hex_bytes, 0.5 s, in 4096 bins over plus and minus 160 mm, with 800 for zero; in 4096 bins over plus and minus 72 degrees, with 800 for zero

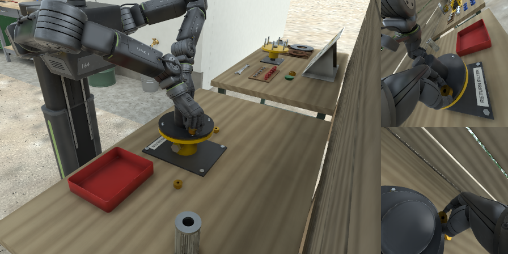R 23 433 714, 0 100 0, 81 0 -59, 11, tips 14 23 104, 13 58 105, 5 36 59, -8 34 52, -18 33 48. L -19 433 873, 0 100 2, -10 -2 100, 10, tips 11 -24 104, 13 -58 105, 6 -37 59, -8 -34 53, -18 -33 48. Base. Camera 572, 2 51 86, 100 -4 0

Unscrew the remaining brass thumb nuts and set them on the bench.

8058058098117FC2A5FFF7F38487ED80B7AC7E08017FD7C88027FF7DC7F88007E87F57F37FA8147FE2A3FFF80F81080E8008008008017FF7DB8018017DB7FA8007E9800800800
